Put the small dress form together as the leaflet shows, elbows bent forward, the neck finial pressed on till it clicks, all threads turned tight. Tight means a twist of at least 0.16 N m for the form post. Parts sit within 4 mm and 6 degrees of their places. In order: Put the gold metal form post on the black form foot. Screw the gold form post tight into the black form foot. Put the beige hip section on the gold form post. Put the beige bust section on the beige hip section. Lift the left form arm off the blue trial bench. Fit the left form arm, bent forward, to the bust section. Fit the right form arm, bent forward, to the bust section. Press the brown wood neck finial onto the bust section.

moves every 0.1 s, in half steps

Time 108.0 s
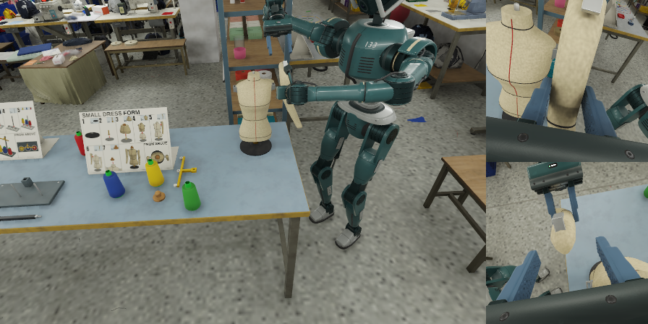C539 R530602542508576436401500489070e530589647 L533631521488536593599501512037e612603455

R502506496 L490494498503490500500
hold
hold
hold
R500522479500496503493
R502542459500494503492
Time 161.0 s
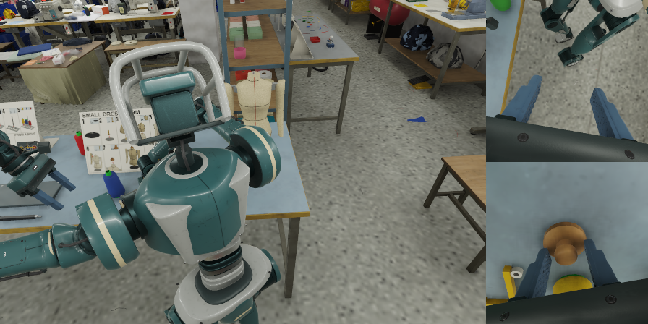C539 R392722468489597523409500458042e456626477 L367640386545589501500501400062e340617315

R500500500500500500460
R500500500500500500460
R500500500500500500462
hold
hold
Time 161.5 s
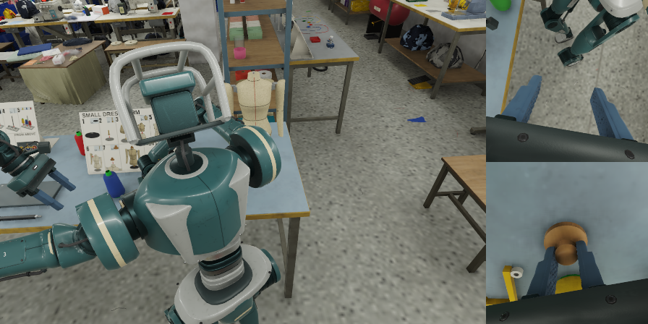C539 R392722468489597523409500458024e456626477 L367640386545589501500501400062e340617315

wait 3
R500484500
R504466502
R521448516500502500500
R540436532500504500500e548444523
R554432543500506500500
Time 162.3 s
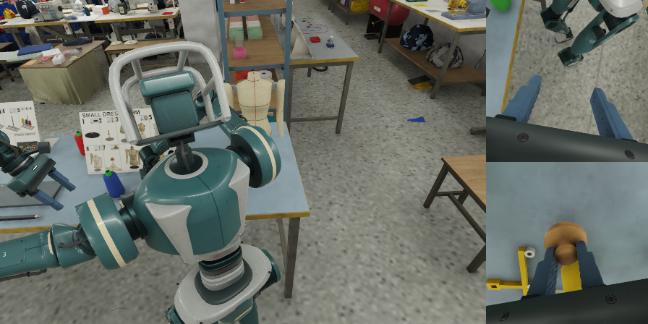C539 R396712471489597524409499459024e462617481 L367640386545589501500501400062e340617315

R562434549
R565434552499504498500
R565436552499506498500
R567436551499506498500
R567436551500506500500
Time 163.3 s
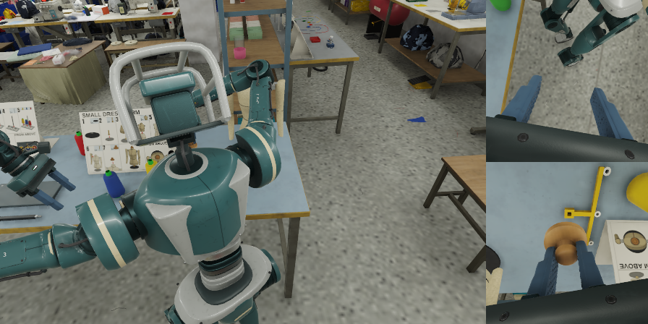C539 R433675501492597524405500469024e510599486 L367640386545589501500501400062e340617315

R565436552500506500500
R565436555500508500500e568512490
R565436555499508498500
R566436554500506497500
R565436552502506499500
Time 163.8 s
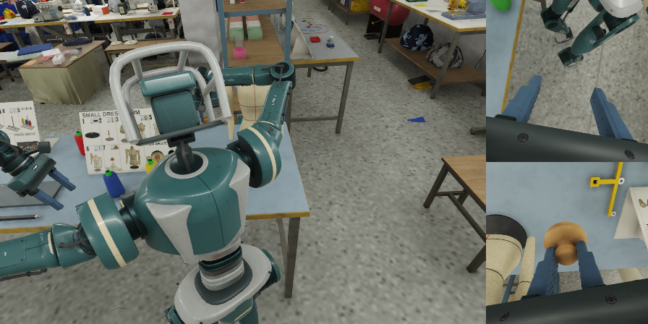C539 R451657516494597524403500475024e528601482 L367640386545589501500501400062e340617315

R563436554500508500500
R565436555500508500500
R566436554502508499500e522492486
R566436554502508499500e515488487
R566436554500508500500
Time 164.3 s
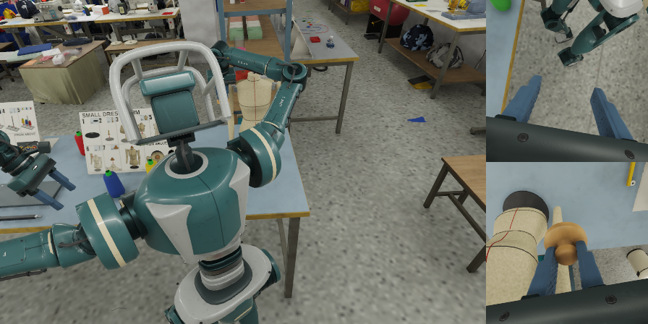C539 R470639531496597525402500483024e536600479 L367640386545589501500501400062e340617315

R565438555500508500500
R565438555500508497500
R566438557500510497500
R568438556502510499500
R568442556502510499500
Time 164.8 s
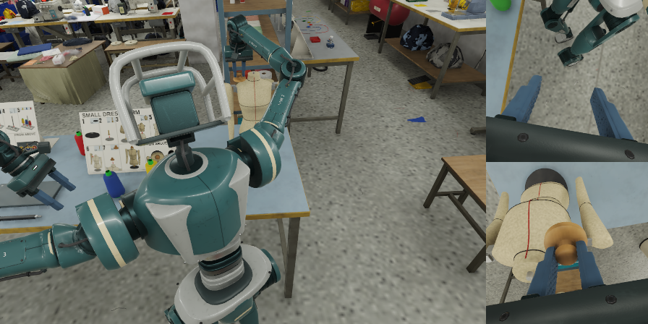C539 R487623545498597524400500490024e533597478 L367640386545589501500501400062e340617315

R567448558502510499500
R562460555502508499500
R540490535
R514518514502502499500
R504518505502502499500
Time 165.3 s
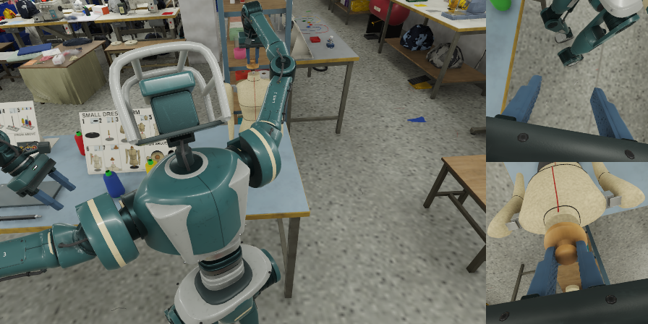C539 R502614557500597524400501496024e526594480 L367640386545589501500501400062e340617315

R500508500
hold
hold
R501506504e500496497
R502512506
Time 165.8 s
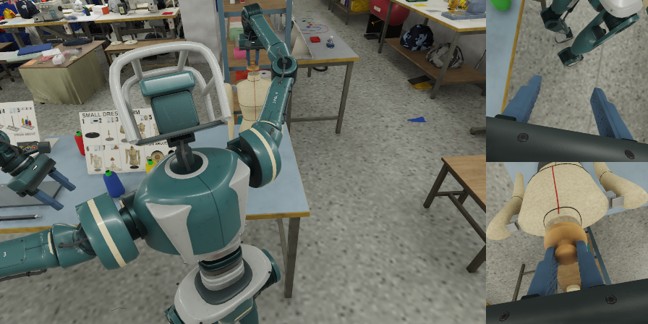C539 R502616557500597525400501497024e527594480 L367640386545589501500501400062e340617315

R503514503
R501516502
R500516500
R500516500
hold
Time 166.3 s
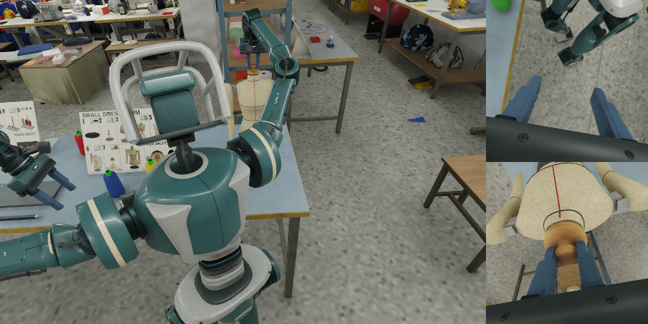C539 R502621558500597525400501497024e529596480 L367640386545589501500501400062e340617315

R500502500
hold
hold
R500506500
R500512500
R500514500
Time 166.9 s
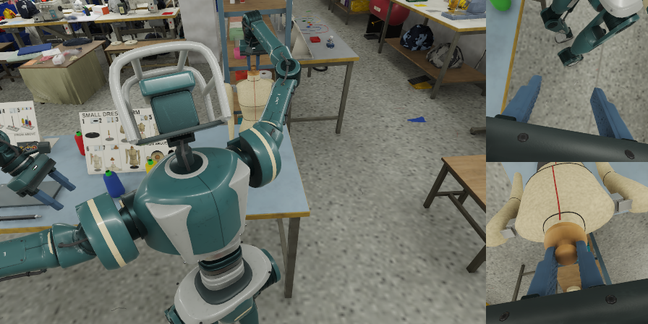C539 R502622558500597525400501497024e530597480 L367640386545589501500501400062e340617315

R501516502
R501520504
R501524504
R503530503
R503534503
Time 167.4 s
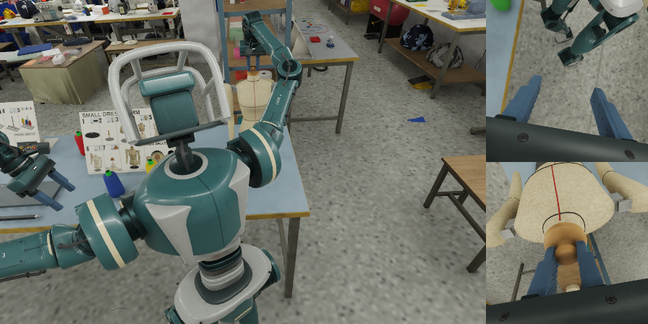C539 R502622557500596527400500497024e531598480 L367640386545589501500501400062e340617315

hold
hold
hold
R505522506
R505514506
R502506506
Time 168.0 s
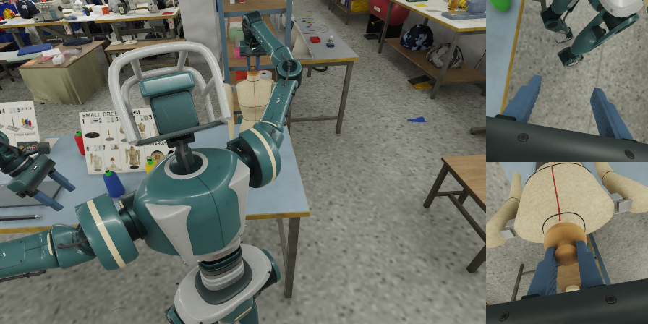C539 R502622557500597526400500497024e531598480 L367640386545589501500501400062e340617315

R503498503
R501496502
hold
hold
R502496499500500500518
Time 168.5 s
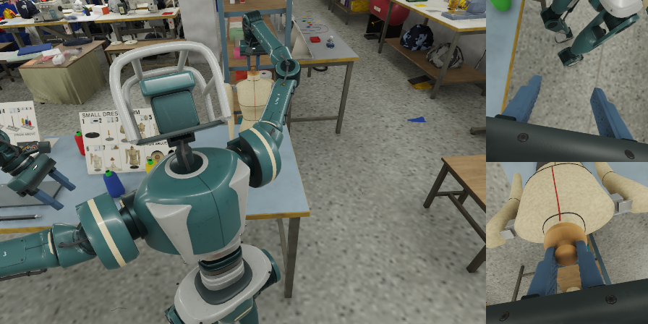C539 R502622558500597525400500497024e530597480 L367640386545589501500501400062e340617315

hold
hold
R500500500500500497500
hold
hold
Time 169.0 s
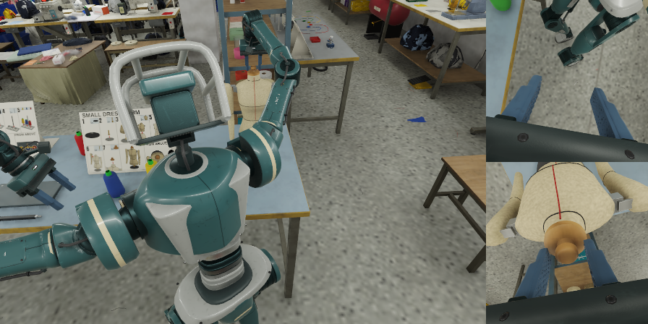C539 R502622558500597525400501497042e530597480 L367640386545589501500501400062e340617315

hold
R500488497
R499476490500500500504
R501468470
R503464451500500500508
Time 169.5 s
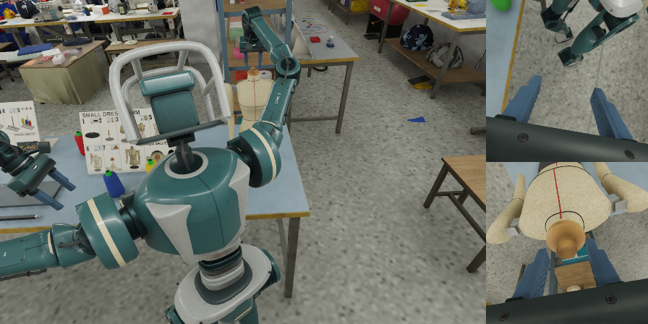C539 R502617555500597525400501497046e531595479 L367640386545589501500501400062e340617315

R506468432
R506474420500500500507
R505474415e551506470
R505472415e542504472
R504474418
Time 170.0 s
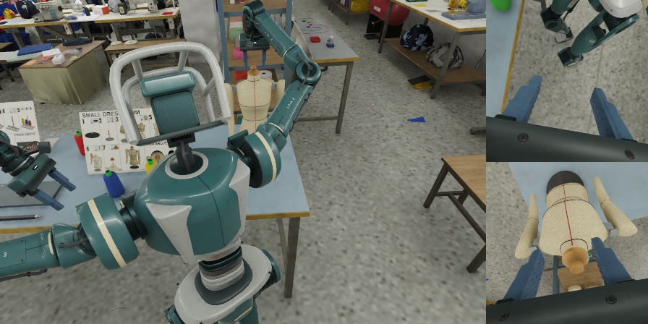C539 R503610536500597526400501497059e545597471 L367640386545589501500501400062e340617315

R504476426e529500478
R503482445497500500500e520492478
R502488465e513488481
R501496483
hold
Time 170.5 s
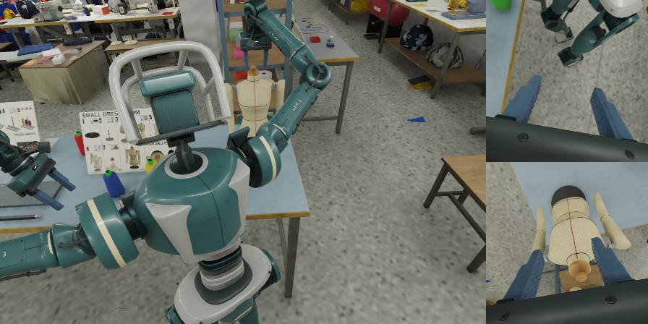C539 R504604521500597525400501498059e550596466 L367640386545589501500501400062e340617315

hold
hold
hold
hold
hold
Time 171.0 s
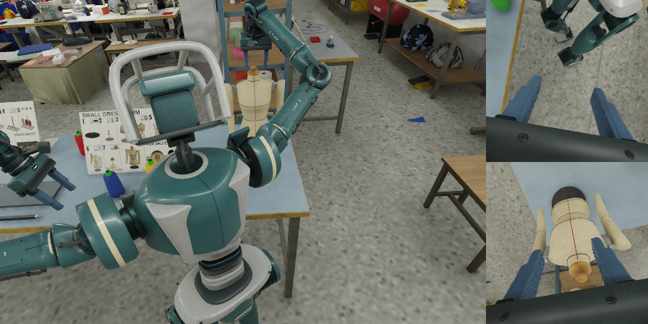C539 R504604521500597525400501497059e550596466 L367640386545589501500501400062e340617315

hold
hold
hold
hold
hold
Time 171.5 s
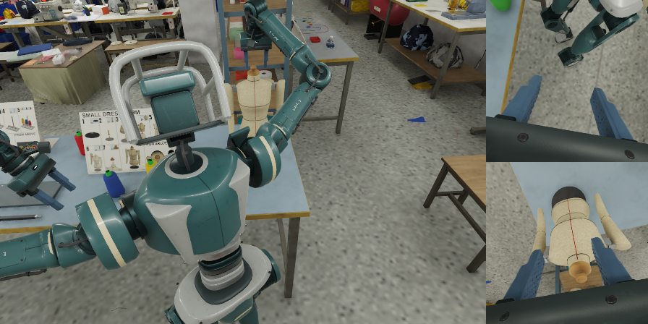C539 R504604521500597525400501497059e550596466 L367640386545589501500501400062e340617315

done
